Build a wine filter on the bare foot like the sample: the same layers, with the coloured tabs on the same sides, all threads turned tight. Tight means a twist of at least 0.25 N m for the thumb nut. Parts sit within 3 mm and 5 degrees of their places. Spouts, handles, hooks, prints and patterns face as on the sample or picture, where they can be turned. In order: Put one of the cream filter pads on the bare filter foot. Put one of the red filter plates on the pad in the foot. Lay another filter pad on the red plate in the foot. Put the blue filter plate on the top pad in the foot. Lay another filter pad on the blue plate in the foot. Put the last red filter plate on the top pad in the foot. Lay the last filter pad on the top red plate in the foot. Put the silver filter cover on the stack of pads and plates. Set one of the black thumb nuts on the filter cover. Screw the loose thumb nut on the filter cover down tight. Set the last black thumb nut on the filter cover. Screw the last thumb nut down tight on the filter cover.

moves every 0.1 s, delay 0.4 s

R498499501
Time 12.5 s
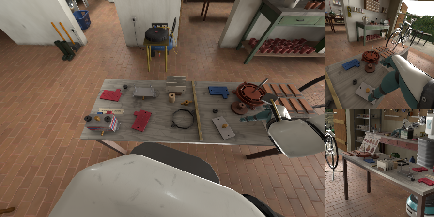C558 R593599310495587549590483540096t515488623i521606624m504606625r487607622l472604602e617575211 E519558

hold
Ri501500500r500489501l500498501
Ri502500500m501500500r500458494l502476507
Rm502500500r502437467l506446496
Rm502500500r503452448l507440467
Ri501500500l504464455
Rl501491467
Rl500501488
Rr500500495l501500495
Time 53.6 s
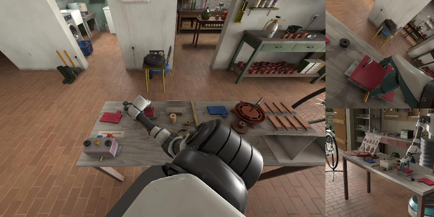C549 R462664394500600500499500600080t515498625i524593627m506592625r490543556l478542551e511623305 E450549

hold
Rt500522502i500493501m500483499
R500497499t500507501i500498500m500494500
Rt500499500i500501500m500501500
R500496499t500498500i500503500m500503500
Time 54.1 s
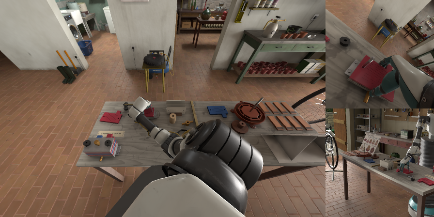C549 R462666394500600500499500600080t515497625i524593627m506592625r490543556l478542551e511623305 E450549

R500495498t500497499i500504499m500505500
R500493498t500495499i500506499m500514500r500498504l500498504
R500490499t500495499i500507498m500512500r500499503l500499503
R500487499t500496499i500506499m500506500r500498506l500498506
R500485499t500497499i500504499r500499504
R500486499i500502499l500500503
R500490499r500500502l501500502
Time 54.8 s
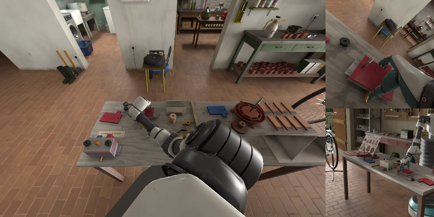C549 R462665394500600500499500600095t515492624i524600626m506604626r490541558l478540553e511623305 E450549

Rr500500502
Rr500500502
Rr500500502l500500501
hold
hold
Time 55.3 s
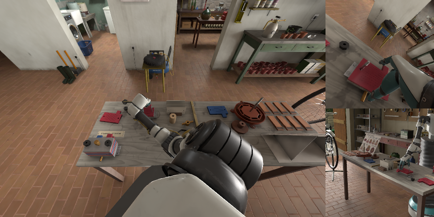C549 R462660394500600500499500600096t515488623i524602626m506606626r490540563l479539558e511623306 E450549

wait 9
R503488499503500500500
R507477498505500500500t500510502i500497500m500494500
R519469498509500498500t500517502i500491500m500488500
R531469497511501495500t500515501
R542472497512501492500t500510499i500496498m500489499
R548476498512502490500t499509500i500493499m500489500
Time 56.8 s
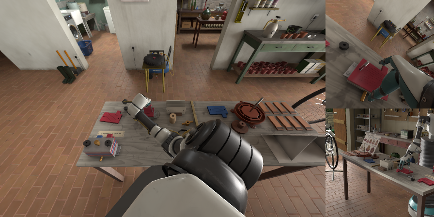C549 R462658394500600502499498600096t515488623i524601626m506606626r490540566l479539560e511623305 E450549

R551482502510502487500t499513500i500490500m500488500
R551486507507503486500t500512500i500489500m500488500
R550491514502503485500t500510500i500489500m500488500
R550495519498503485500t500509500i500489500m500488500
R548499523495503485500t500509500i500488500m500488500
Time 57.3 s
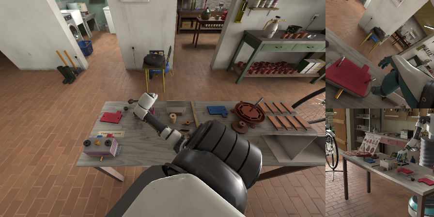C549 R479646394511597520499480598063t515510625i523588626m506587625r490540566l479539560e525625303 E450549

R547501526493503485500i500491500
R545504527491503486500t501508498i500495499m500495499l500500499
R542506527490502486500t500504500i500495500m500496500l501500500
R536509523490502487500t501508498i500495499m500495499l500500499
R528511519490501488500t502519494i499489497m499490496r500500497l500500498
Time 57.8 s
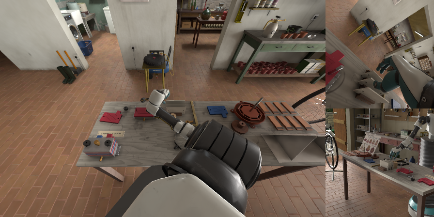C549 R504643402534592519499481598027t515526625i523569626m506568626r490540566l479539560e541619310 E450549

R518511512492501491500t500503499i500497499m500498499r499500500l500500501
R509510507494501494500t499492502i501503501m500504501
R503506501497500497500r500500502
Rm500503501
R500498499500500499500
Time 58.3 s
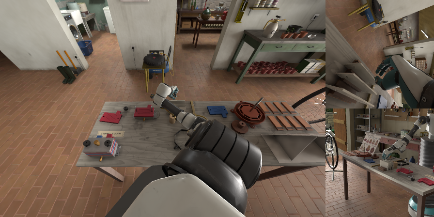C549 R522647413553585503499497600000t516542621i523558623m506557623r490540564l479539558e543612320 E450549

R500498499
hold
hold
R500499499
R500501499501500500500
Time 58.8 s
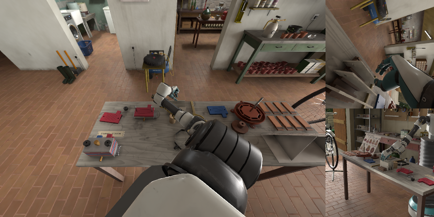C549 R524650414557582499500502600017t515531624i524563625m506563625r490540566l479539560e539612321 E450549

R500503499
R499505498501500500500
R499505498
R499505499
R500504499
R500504499
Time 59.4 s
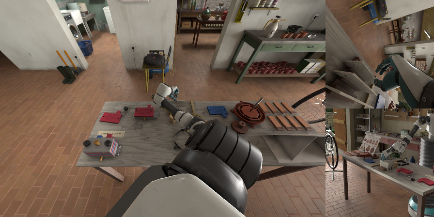C549 R524651414557582499500501600017t515531624i524563625m506563625r490540566l479539560e538612321 E450549

R500504499t500502500i499499500l500500499
R500504499t501507498i499497499m500497499r500500498l500500498
R499503499t500504500i500496500m500496500r499500500l501500500
R500503499501500500500r500500501l500500501
Rt499500501i500497501m500497501r500500501l500500501
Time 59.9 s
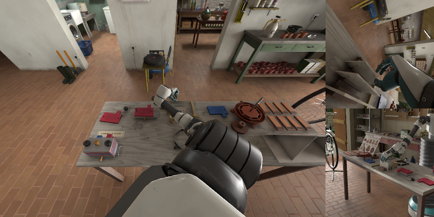C549 R524654414557582499500501600017t515531624i524563625m506563625r490540566l479539560e538613320 E450549

R500501499t500502501i500496501m500496501
Rt500503500i500495500m500496500
R499500499t500504500i500493499m500495500
Rt500505500m500495500
Rt500502499i499498499m500499499
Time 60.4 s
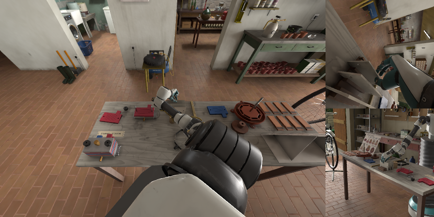C549 R524656414557582500500500600009t515535624i524558625m506559625r490540566l478539560e537614320 E450549

R500499498t501509496i499497498m500498497r500500498l501500498
Rt502516494i498494497m500495496r500500497l501500497
Rt502516494i498492497m499493497r500500497
Rr500500497l501500497
R500497499r500500497
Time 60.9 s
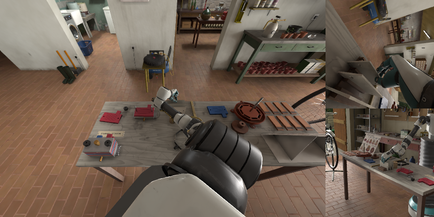C549 R524656414557582500500500600001t515537625i524553626m506554626r490540566l478539560e537614320 E450549

R500494499r500500497l501500498
R500485499r500500497l500500498
R498475499500499500500
R494469501500495498500r500501497l500501498
R486469502499490495500
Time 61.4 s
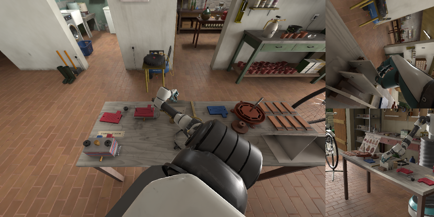C549 R524657414557582500500500600000t515539624i524553625m506554625r490540561l479539556e537614319 E450549

R473471504498483492500
R462473505496478489500r499501499l500501499
R457476505495475487500
R459481503494474486500
R464486499494474485500r500502499l500501499
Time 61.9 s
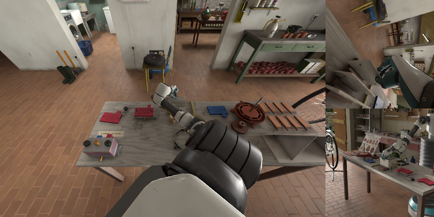C549 R522647414559581503494500600000t515539624i524553625m505554625r490540558l479540552e539612321 E450549

R467489496494473484500
R471492494495473484500
R473493492495473484500
R476495491495473484500
R478496489496473484500
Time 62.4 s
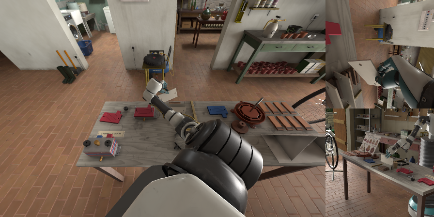C549 R505637417569569522458513590000t515539624i524553625m505554625r490542556l478541551e526614321 E450549

R481497488497473484500
R482498487497474483500
R483498486498474483500
R483498485499473483500
R484499484499473483500
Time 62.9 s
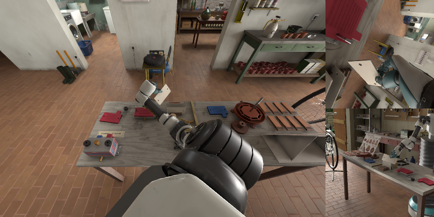C549 R492634415570553548430535563000t515539624i524553625m505554625r490543556l478542551e521617317 E450549

R486500483500473483500
R487501483501474483500
R488501482502473483500
R488501481502474483500
R487502480502473483500
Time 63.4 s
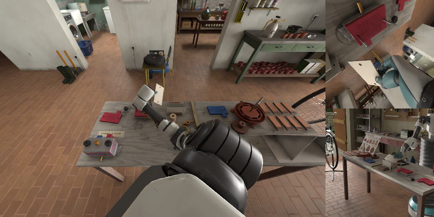C549 R483633410555537575423557529000t515539624i524553625m505554625r490543556l478542551e522621311 E450549

R487503480503473484500
R488503480504473484500
R489503480505474484500
R488504479506473484500
R487506478506473484500
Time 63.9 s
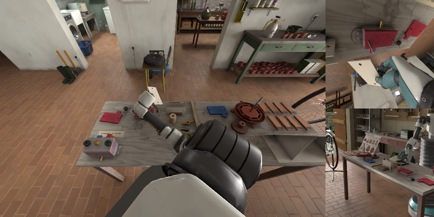C549 R476634403527524593435576499000t515539624i524553625m505554625r490543556l478542551e526625303 E450549

R487507479507473484500
R488509480507474484500
R488512481508474485500
R490515484507476486500
R492517488507478488500
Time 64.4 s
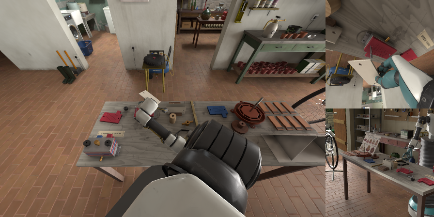C549 R469636394489514598462591483000t515539624i524553625m505554625r490543556l478542551e531627295 E450549

R496516494506483491500
R498514497504487493500
R499508499
R499503499501497498500t501514495i498491497m500494497
hold
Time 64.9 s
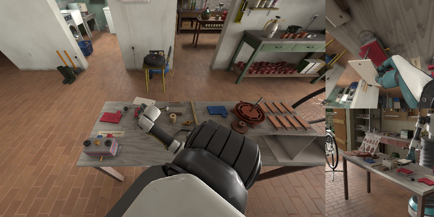C549 R463641386456510589489598484000t515539624i524553625m505554625r490543556l478542551e536628289 E450549

hold
hold
R499499499499500499500
R498501498496501497500
R498502497495502497500
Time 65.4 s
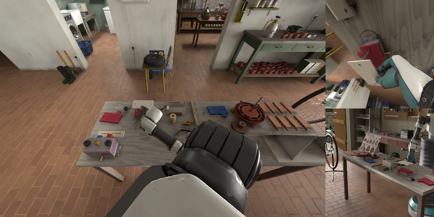C549 R462647385444509582499599488000t515539624i523553626m506554625r490543556l478542551e538628289 E450549

R498503498
R499504499
R499504499500500499500
R500505499
R500505499
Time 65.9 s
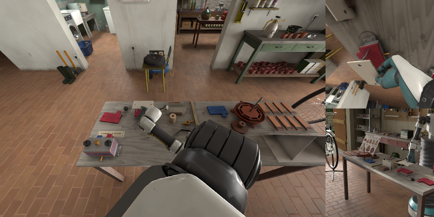C549 R462647384445514582501599484000t515539624i523553626m506554625r490543556l478542551e536628289 E450549

R500504499
R499504499
R499503499
hold
hold
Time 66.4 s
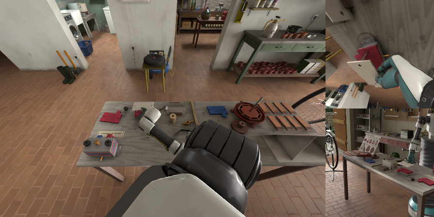C549 R462650384446515583502599483000t515539624i523553626m506554625r490543556l478542551e535629289 E450549

hold
R500502500497500501500
R500506500494500501500
R500509501492500501500
R499510500492500501500
R499508500492500501500
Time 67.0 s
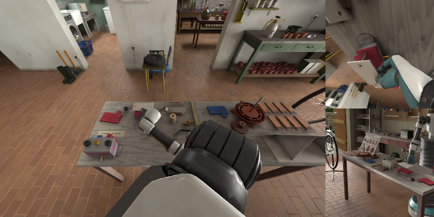C549 R462652384446515583502599483000t515539624i523553626m506554625r490543556l478542551e535629288 E450549

R499506500493500500500
R500503500
hold
hold
hold
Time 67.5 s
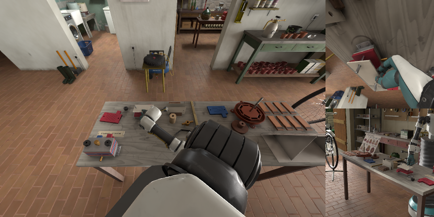C549 R462656384445523580500596472000t515539624i523552626m506554625r490543556l478542551e536628292 E450549

hold
hold
R499499500
R498499500
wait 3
Rt502511496i498493497m500496498
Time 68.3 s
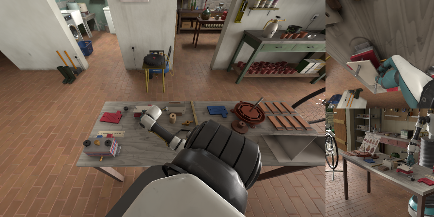C549 R462658384445526580501595469000t514539624i523552626m506554625r490543556l478542551e536627293 E450549

Rt501504499i499498499m500499499
Rt500499500i500501500m500501500
Rt500497500i500503500m500503500
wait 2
Rt500501500
R500500496t500501500
R500501492
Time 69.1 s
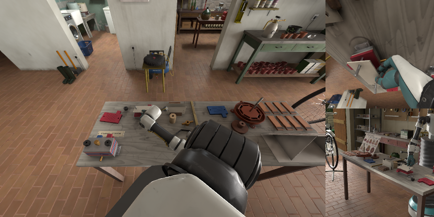C549 R462658385445526580501595469002t514537624i523554626m506555625r490543556l478542551e535627293 E450549

R500504490
R499506490i500501500
R499507491
R499507491i500502500r500500501l500500501
R500504492
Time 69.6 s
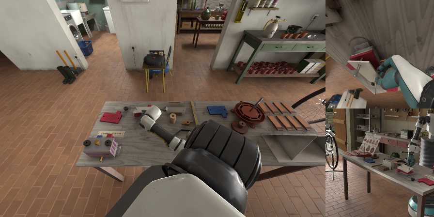C549 R462658384445526579501595469005t514537624i523556626m506557625r490543556l478542551e536628292 E450549

R500502492m500501500r500498502l501498502
Rt500499500r500498503l500499502
hold
Rr500500502l501499505
Rr500499505
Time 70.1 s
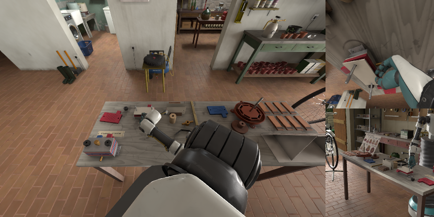C549 R462662380445526579501595469006t514537624i523558626m506557625r490543557l478542551e535629288 E450549

Ri501500500l500500503
R500497496499501501500r500500504l500500502
R500494492498504501500r500500502
R506491491495510502500r500500502
R514487494491519503500l500499501
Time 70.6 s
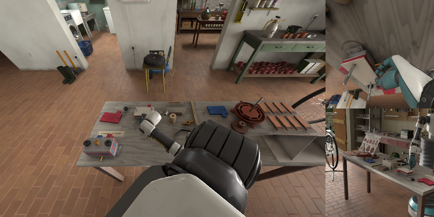C549 R462662378445526580501595469007t514536624i523558626m506558625r490541561l479540557e535629287 E450549

R525484501488526506500
R533480507488530508500
R537478511489532510500
R538476512491532511500
R536476513492533513500t501487501i500512500m500513501
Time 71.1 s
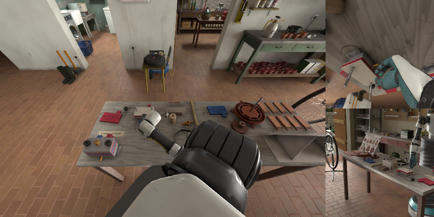C549 R463660376451529582496594465007t514536624i524558626m506558625r490540566l478540559e536629285 E450549

R534475513494533515500t501475500i499520500m500523500
R531476514495533517500t500467500i499529500m500533500
R528478516497532519500t500468499i500533499m500533500
R525480518499532521500t500478499i500524499m500525500
R521484519500531522500t500486498
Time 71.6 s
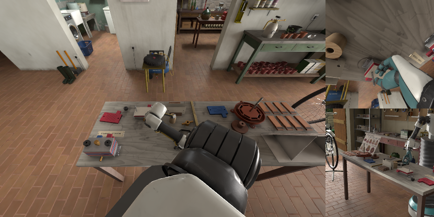C549 R483650381494541591459582460014t515533624i524561626m506561625r490540566l478539560e549623296 E450549

R517487522501530524500i500506499
R514492525502528525500
R511497528504526527500
R508503530505525528500
R505507531505522528500
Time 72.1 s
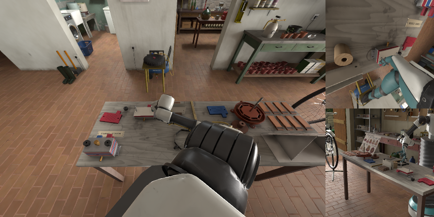C549 R496642388523548585425564484096t515492624i524602625m506604626r490540566l478539560e567606310 E450549

R503510531506519527500
R503510525506514523500
R503507518505510519500
R502503509504505512500
R501500504502502506500
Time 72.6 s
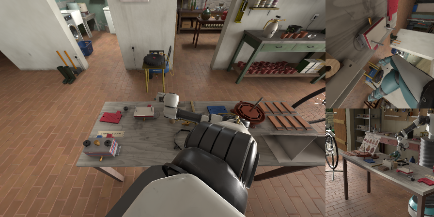C549 R503641402535559573406523527096t515488623i524606624m506606626r490540566l478539560e571599314 E450549

hold
hold
R499499499
hold
B496497496
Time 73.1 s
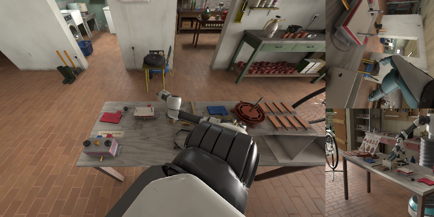C549 R504645410529563572409495541096t515488623i524606624m506606626r490540566l478539560e569603312 E450549

B490493488
B482488478
B475484470
B469481464
B465478459
B462477456
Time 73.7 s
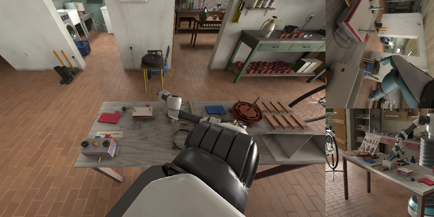C549 R505645410530563572409496541096t515488623i524606624m506606626r490540566l478539560e570603312 E450549

B462477456
B465478459
B468480462
B472483467
B478486474
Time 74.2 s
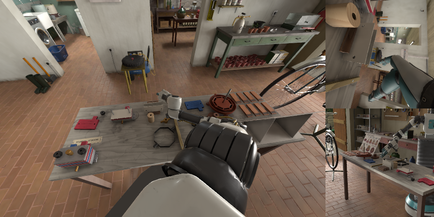C549 R504645410529563572409495541096t515488623i524606624m506606626r490540566l478539560e566602313 E450549

B486490483
B494495492
hold
hold
hold
